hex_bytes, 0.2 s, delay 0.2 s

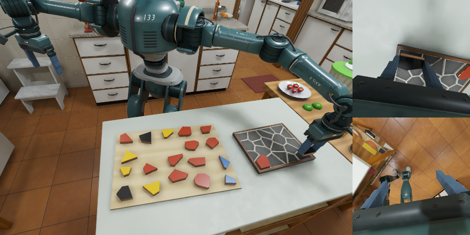R -495 359 636, 0 100 0, -93 0 37, 110. L 509 505 381, -1 100 0, -96 -1 -27, 53. Base. Camera 1441, 3 69 72, 100 -5 0

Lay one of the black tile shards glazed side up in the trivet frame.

8008008008008008000007FA7EF86582080F8088A2800800800
